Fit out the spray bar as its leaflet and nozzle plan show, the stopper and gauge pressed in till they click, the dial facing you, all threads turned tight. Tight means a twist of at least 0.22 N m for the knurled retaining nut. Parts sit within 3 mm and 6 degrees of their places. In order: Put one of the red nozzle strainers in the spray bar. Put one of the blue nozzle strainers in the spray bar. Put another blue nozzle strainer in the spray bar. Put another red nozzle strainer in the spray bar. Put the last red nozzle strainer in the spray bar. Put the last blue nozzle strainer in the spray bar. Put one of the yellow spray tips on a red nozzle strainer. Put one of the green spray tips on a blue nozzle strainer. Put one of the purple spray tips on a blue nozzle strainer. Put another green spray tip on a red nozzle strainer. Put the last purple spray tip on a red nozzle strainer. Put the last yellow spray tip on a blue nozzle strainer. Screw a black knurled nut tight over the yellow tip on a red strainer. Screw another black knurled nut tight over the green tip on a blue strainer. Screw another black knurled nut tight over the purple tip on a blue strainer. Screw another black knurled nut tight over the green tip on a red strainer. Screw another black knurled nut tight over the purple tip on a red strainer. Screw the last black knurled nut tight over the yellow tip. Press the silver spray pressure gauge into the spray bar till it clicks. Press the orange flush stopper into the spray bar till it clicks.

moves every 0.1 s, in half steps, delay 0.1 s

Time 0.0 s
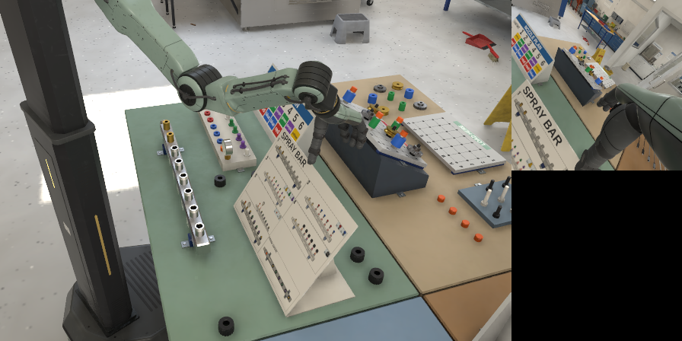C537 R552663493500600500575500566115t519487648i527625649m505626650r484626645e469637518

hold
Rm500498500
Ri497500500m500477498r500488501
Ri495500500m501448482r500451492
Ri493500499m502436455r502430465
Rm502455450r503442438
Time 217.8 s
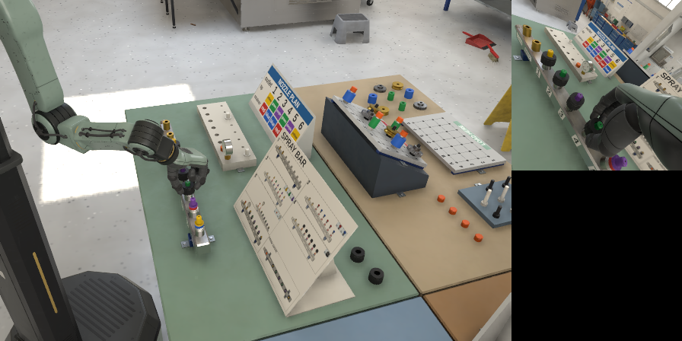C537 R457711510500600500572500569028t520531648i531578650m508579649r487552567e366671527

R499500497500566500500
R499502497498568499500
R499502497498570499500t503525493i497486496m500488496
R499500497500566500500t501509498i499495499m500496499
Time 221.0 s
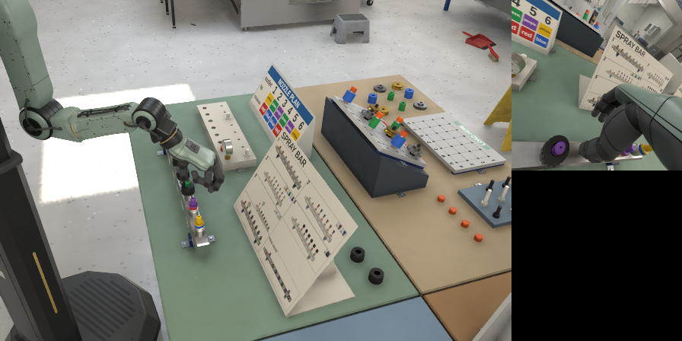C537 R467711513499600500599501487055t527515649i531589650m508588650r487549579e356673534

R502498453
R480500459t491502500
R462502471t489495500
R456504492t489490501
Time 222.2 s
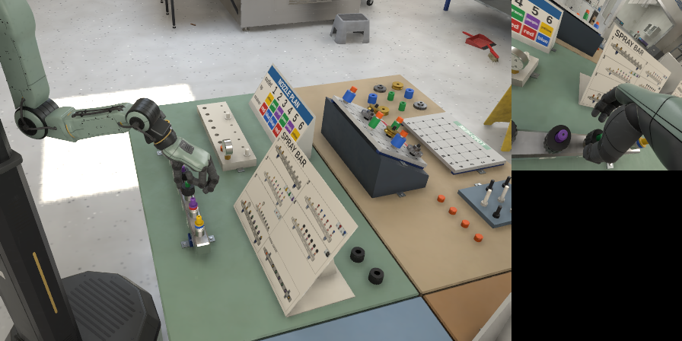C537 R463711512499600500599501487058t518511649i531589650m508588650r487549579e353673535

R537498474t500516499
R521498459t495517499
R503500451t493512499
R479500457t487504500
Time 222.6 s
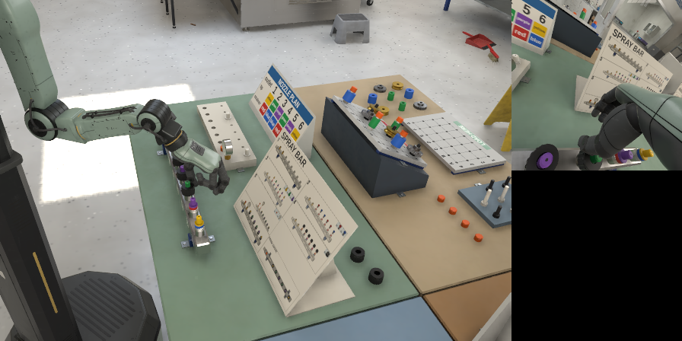C537 R470711510500600500599500486043t532526648i531589650m508588650r487549579e360672533

R460502472t488496500
R455504494t490492501
R460502514t495489501
R471502529t499488502
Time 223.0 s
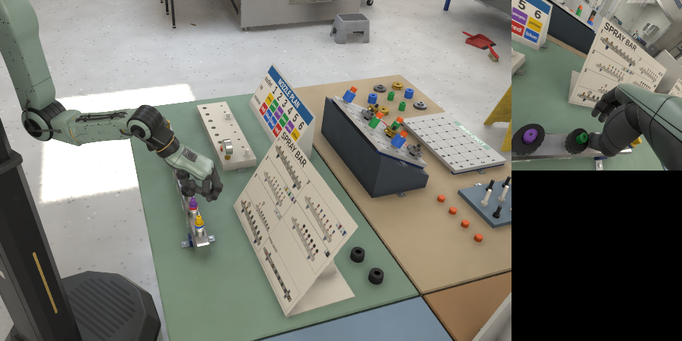C537 R465711503500600500599500487035t516534647i531589650m508588650r487549579e356673534

R483502536t503488502
R481502529t508492502
R474502515t511496501
R479502504t508501500
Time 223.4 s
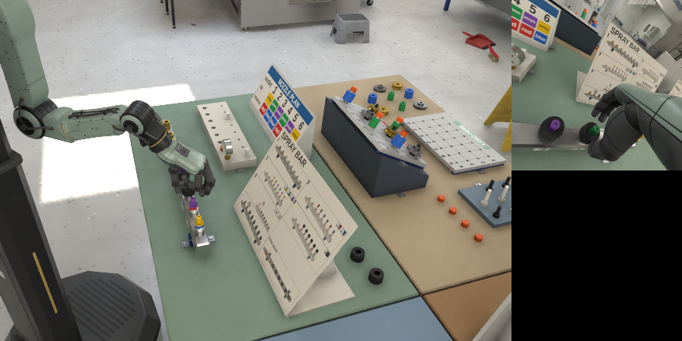C537 R460711508500600500599500487049t510521648i531589650m508588650r487549579e350672536

Rt503503500
Rt501504500
hold
Rt499502500
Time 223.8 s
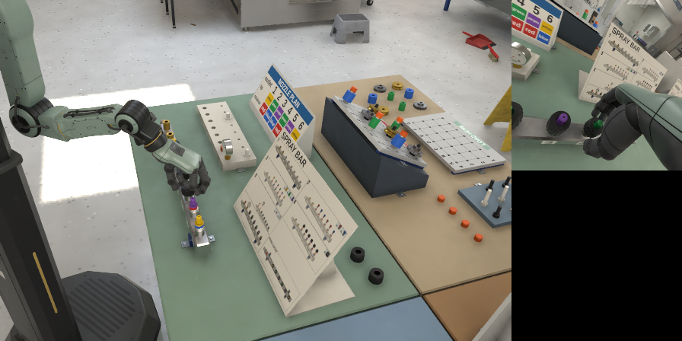C537 R457711509500600500599500487047t520522649i531589650m508588650r487549579e347672537

R499498502500482500500
R499498502500460500500
R501500498500446500500
R501500498500438500500
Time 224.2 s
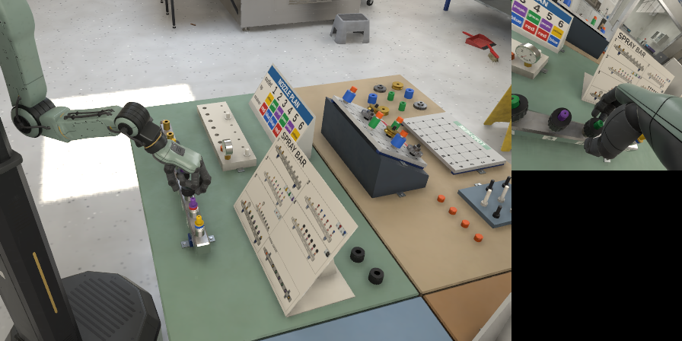C537 R457711509500600500600500502046t519524649i531589650m508588650r487549579e349672536

R501500498500432500500
R503500499502426501500
R500500500502420501500t500503500i500497500m500498500
R500498500500418500500t500505500i500495500m500495500
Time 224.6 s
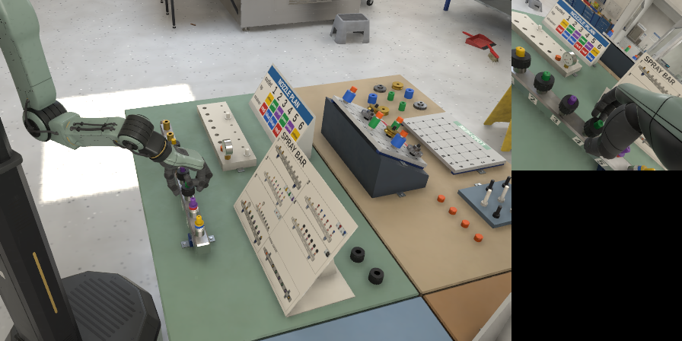C537 R457711509500600500586500551046t519524649i531589650m508588650r487549579e360672531

R500498500501422503500t500505500i500495500
R501498498501434503500t500505500i500495500m500495500
R502498501501452503500t500504500i500495500m500495500
R499500502501476503500t500505500i500499500m500495500
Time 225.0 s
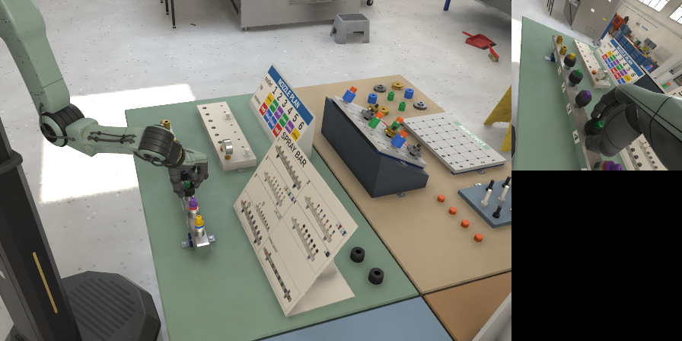C537 R457711509501600500544500590035t519529649i531584650m508583650r487549579e375670522

Rt500500499i500499500m501500500
R498500499t501511497i499495498m500496498r500500499
Rt502523493i499488497m500490496r500500496
Rt503533489i498483495m499484494
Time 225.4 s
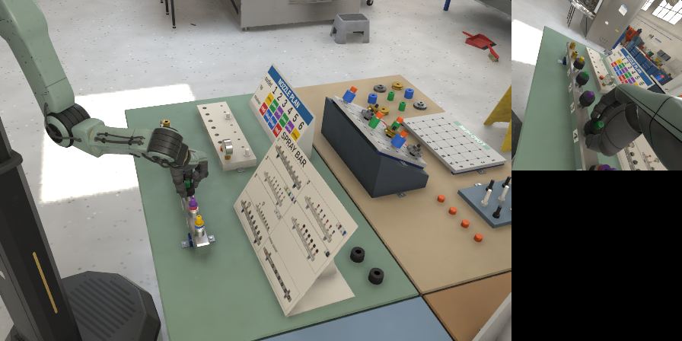C537 R457711509500600500535500594031t519531648i531582650m508581650r487549579e378669521

R500498500500510500500r500500496
R499498502498536499500m500484494r500500497
R499500502498562499500m500484494r500500497
R500500500500578500500t505532489r500501497
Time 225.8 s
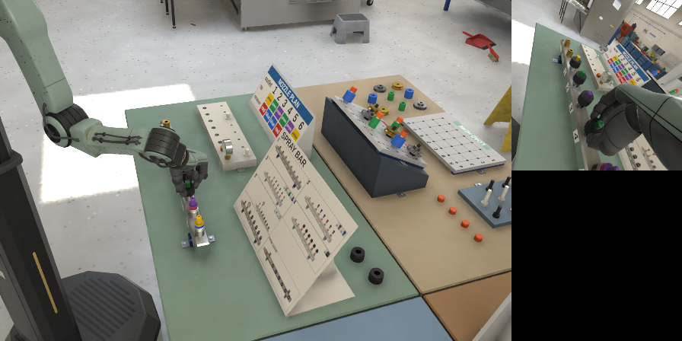C537 R457711509500600500546500589028t519533648i531580649m508580649r487549574e375670522

R500500500500586500500
R501500498499580497500r500501497
R501498498499566497500
R502498496498540499500t510532489m499483493r500501497
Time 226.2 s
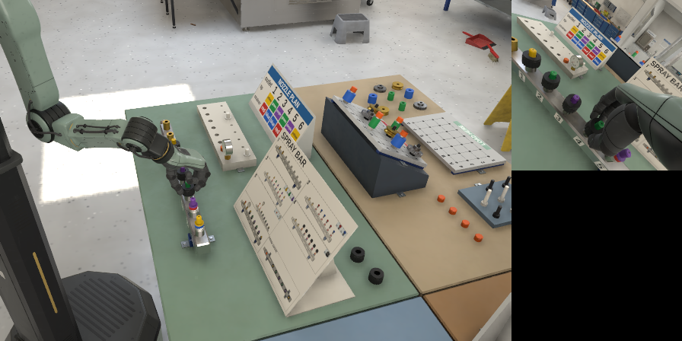C537 R457711510499600500588500548028t515533648i531579649m508581650r487550571e360672531

hold
Rt514532489m498482493r500501498
hold
R502498494500506500500t515532489
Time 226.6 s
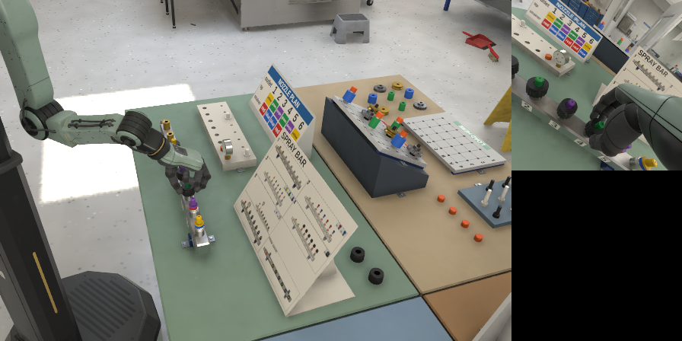C537 R457711510500600500595500532028t513533648i532579649m509582650r487551568e355673534

R502498494500518500500
R502498494498528499500
R502498494498534499500t515533489
R502498496500532500500
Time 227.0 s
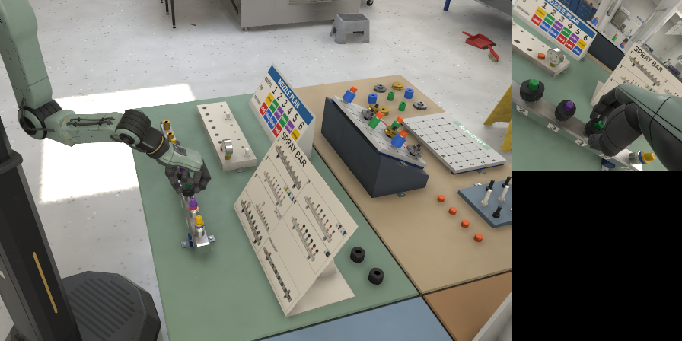C537 R457711510500600500598500522028t514533648i532579649m508581650r487551567e353673535

R501498498500520500500t516533488i496485496
R501498498498510499500
Rt518533488i496484495
hold
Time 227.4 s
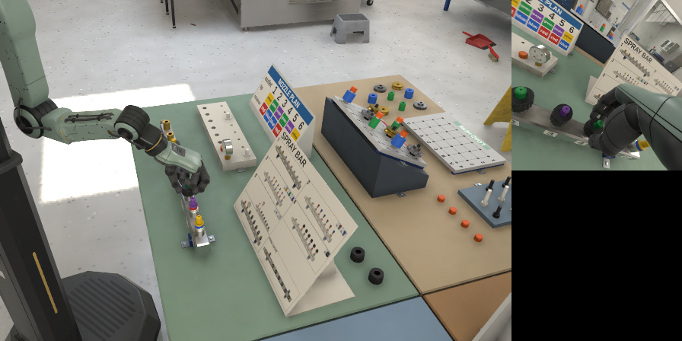C537 R457711509500600500600500508027t514534648i532580650m507579649r487551567e350672536

R501500498500506500500
R501500498500522500500
R501500498499538502500t519534488
R501500498499546502500
